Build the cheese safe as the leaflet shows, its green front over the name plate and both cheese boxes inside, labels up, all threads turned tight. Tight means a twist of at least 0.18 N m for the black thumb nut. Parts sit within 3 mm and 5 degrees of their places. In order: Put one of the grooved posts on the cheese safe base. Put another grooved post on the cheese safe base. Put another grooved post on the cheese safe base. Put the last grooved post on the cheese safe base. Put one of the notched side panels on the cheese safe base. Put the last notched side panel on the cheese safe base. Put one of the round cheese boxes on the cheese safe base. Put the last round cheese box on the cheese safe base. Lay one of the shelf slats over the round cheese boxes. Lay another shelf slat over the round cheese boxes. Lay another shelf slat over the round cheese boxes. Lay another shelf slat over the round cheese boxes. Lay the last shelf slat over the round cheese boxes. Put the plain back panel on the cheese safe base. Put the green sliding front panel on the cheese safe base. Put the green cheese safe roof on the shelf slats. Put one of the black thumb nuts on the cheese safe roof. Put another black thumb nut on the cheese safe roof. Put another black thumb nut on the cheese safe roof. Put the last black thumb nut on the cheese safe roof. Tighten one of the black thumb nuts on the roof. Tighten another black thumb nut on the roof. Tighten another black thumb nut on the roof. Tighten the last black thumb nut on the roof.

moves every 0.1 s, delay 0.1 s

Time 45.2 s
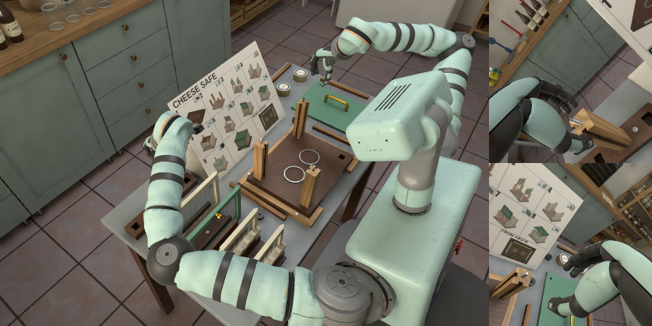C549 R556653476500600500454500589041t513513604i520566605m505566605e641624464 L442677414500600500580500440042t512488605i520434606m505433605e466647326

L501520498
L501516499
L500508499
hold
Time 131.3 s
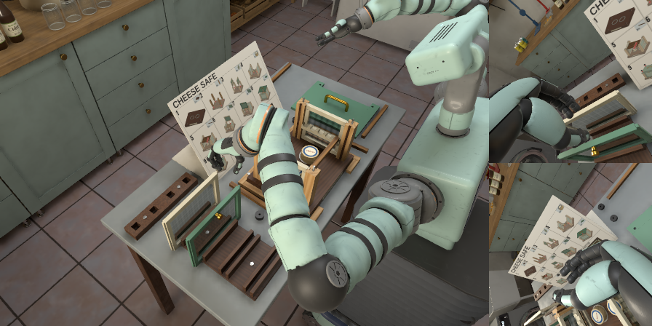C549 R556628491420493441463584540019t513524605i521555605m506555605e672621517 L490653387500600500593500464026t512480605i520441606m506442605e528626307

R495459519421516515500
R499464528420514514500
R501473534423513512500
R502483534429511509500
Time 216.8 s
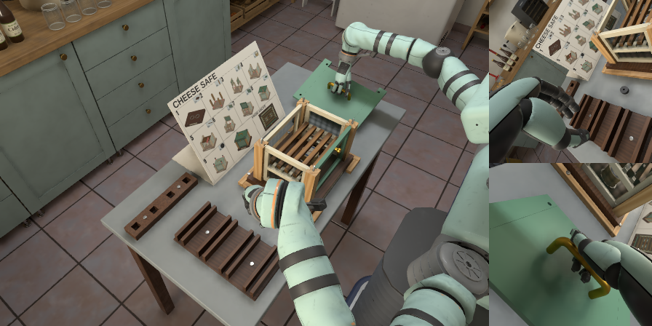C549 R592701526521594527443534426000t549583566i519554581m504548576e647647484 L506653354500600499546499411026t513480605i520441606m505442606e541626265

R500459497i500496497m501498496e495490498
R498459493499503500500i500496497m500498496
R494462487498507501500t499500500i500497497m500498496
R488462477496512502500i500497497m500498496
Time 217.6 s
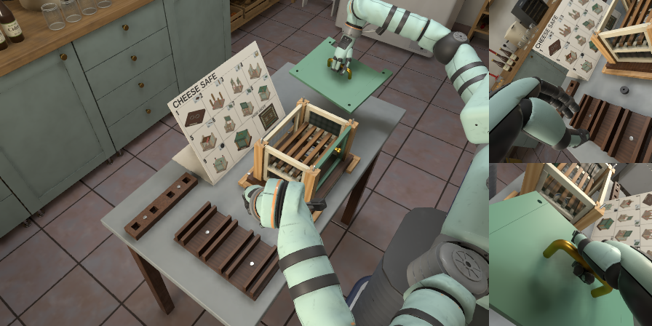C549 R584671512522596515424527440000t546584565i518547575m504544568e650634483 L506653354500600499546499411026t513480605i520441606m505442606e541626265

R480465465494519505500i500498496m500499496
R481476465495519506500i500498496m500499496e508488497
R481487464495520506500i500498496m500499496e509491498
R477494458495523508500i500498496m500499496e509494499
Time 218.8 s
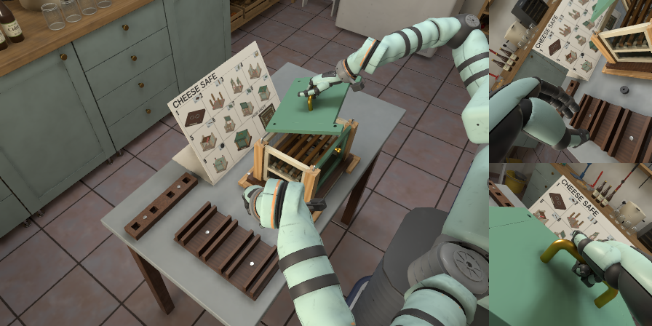C549 R549661451484598491412490546000t546584565i519541561m504542555e647618477 L506653354500600499546499411026t513480605i520441606m505442606e541625265

R485502470502515507500m500501497
R493500484501508504500i500500497m500501497
Ri500500497m500501497
Ri500500497m500501497
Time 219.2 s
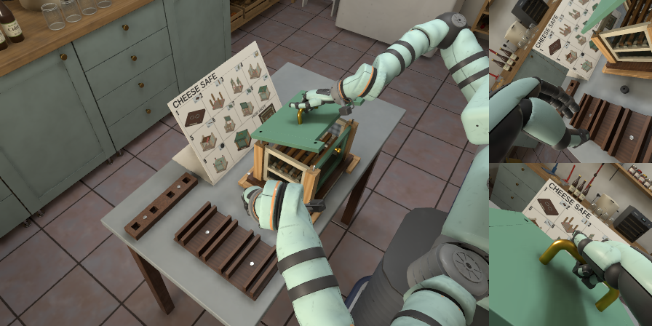C549 R543663440475597496423483561000t546584565i519540558m504542553e634613470 L506653353500600500546499411026t513480605i520441606m505442606e541625265

Ri500500497m500501497
Ri501500497m500501497
Ri501500497m500501497
R501500500504500502500i500500497m500501497
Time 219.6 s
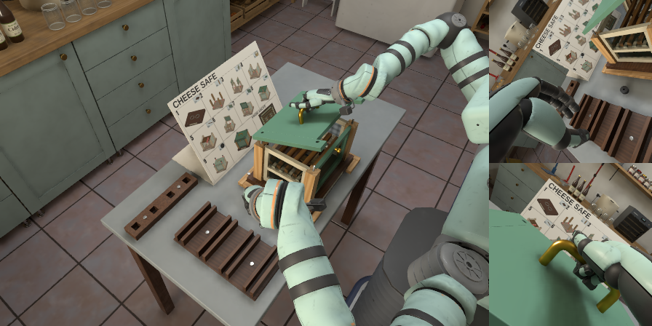C549 R543663441475597496422483561000t546584565i519540556m504541551e634613470 L506653353500600500546499411026t513480605i520441606m505442606e541625265

R501503501510501505500i500500497m500501497e494498496
R502504501510502506500i500500497m500501497
R502503499505501504500i500500497m500501497
R502501499i500501497m500501497
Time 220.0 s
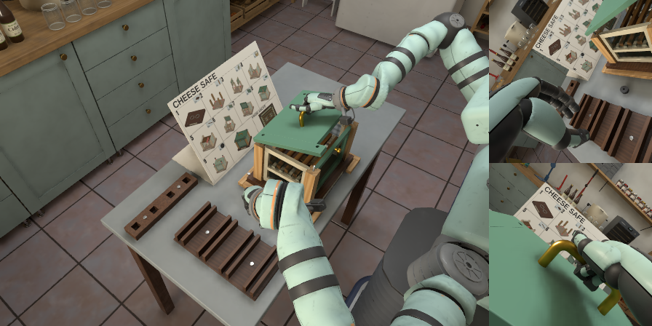C549 R542665441469595507425471559000t546584565i519539553m504540550e632613469 L506653353500600500546499411026t513480605i520441606m505442606e541626265

Ri500501497m500501497
Ri500501497m500501497
Rt502499501i500501497m500501497
Rt505498501m500501497
Rt507497501i500501497m500501497
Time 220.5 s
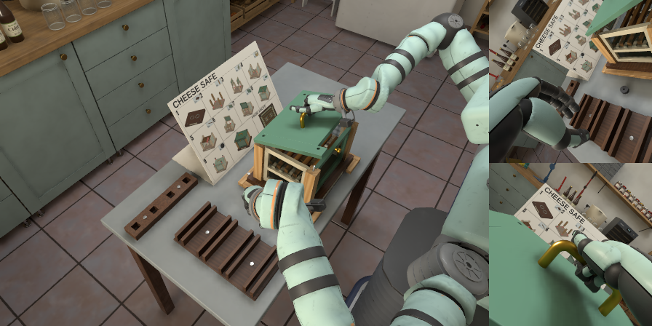C549 R542666441468595507425470559000t547583566i519538550m504539547e632613469 L506653353500600500546499411026t513480605i520441606m505442606e541626265

R502498500t507497501
Ri501501497m500502497
R502498501
Rm500502498
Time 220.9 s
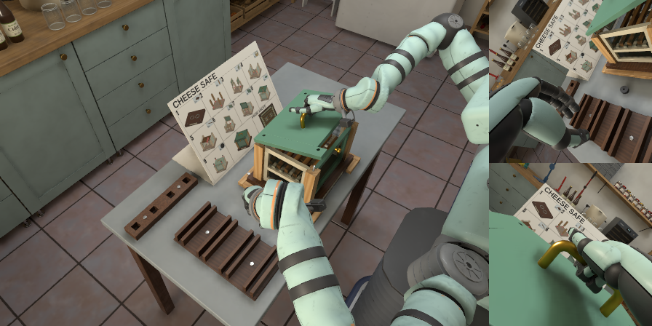C549 R542666441468595507425470559000t553581566i519538548m504538545e632614469 L506653353500600500546499411026t513480605i520441606m505442606e541626265

R502497500500500499500
hold
hold
R499497500502500502500
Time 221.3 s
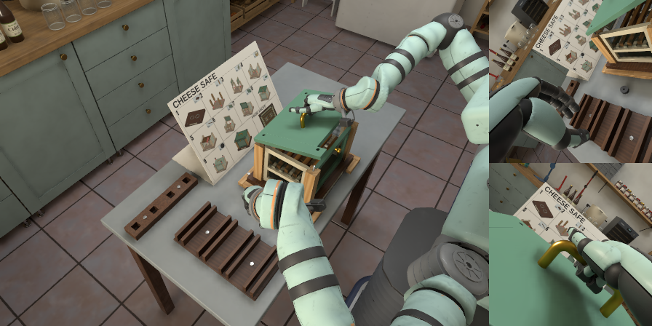C549 R542666441469595507425471559000t554581566i520538548m504538545e632613469 L506653353500600500546499411026t513480605i520441606m505442606e541626265

R497497501503501504500
R498500501502501503500
R500502500
R502502499
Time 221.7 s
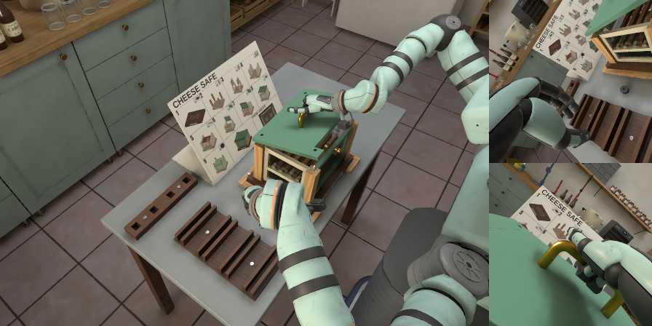C549 R541666442465593510427466559000t554581566i520538548m504538545e631614469 L506653353500600500546499411026t513480605i520441606m505442606e541626265

R503502499
R503504500
R502505500
hold
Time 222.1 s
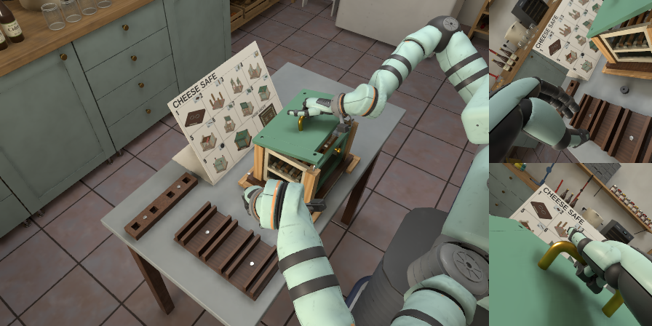C549 R541669442465593510427466559000t554581566i520538548m504538545e630615469 L506653353500600500546499411026t513480605i520441606m505442606e541625265

R502499500
hold
hold
R502487500
R502479500
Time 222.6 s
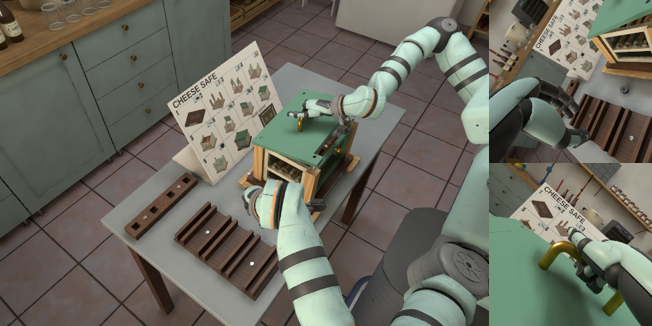C549 R541669442465593510427466559000t554580566i520538548m504538545e630616469 L506653353500600500546499411026t513480605i520441606m505442606e541626265

R502483499
hold
R502497500
hold
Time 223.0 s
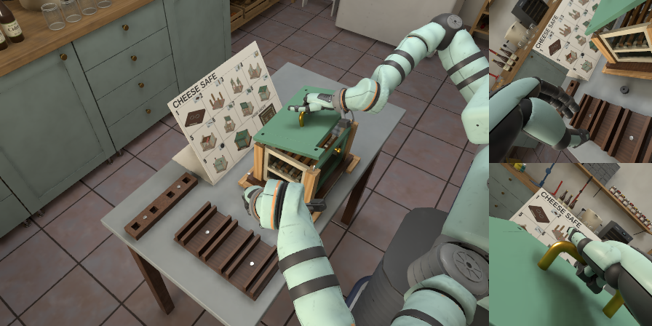C549 R541664442465593510427466559000t554581566i520538547m504538545e631614469 L506653353500600500546499411026t513480605i520441606m505442606e541625265

Ri500502499
hold
R501497500500500503500
R499497501500499506500
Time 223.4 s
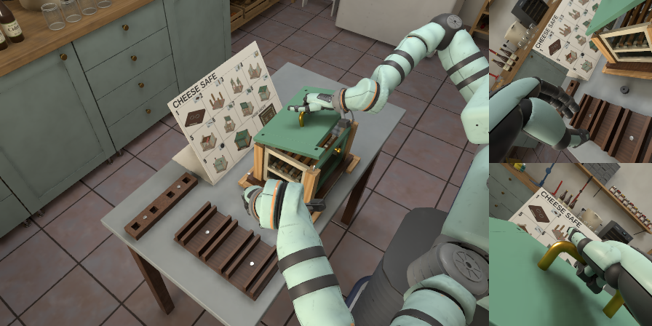C549 R541664442465593510427466559000t554581566i520538547m504538545e631614469 L506653353500600499546499411026t513480605i520441606m505442606e541626265

R499499501499499506500
R500501500
R501501500500500501500
hold
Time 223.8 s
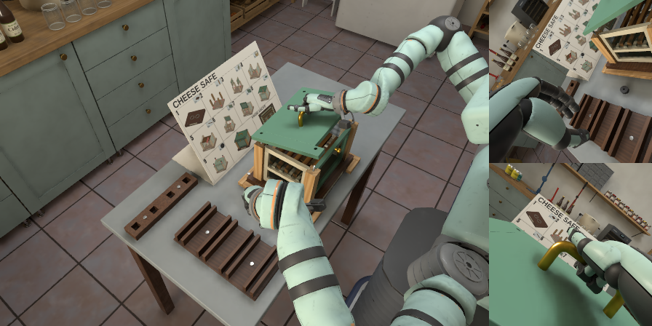C549 R540665442459591509429462559000t554581566i520538547m504538545e632616470 L506653353500600500546499411026t513480605i520441606m505442606e541626265

hold
hold
R503497499501500501500
R503498499501501502500
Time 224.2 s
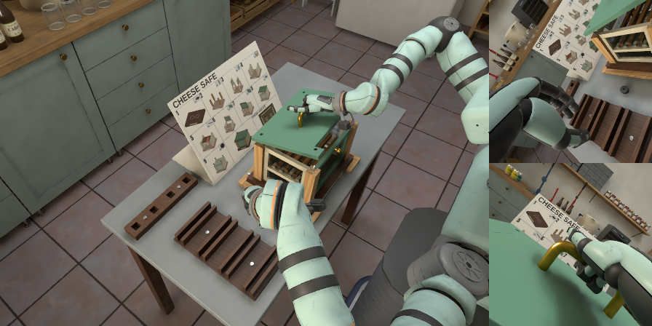C549 R540665442458590509429461559000t554581566i520538547m504538545e631616470 L506653353500600500546499411026t513480605i520441606m505442606e541626265

R502500500
R501502500
R502502500
R502502500
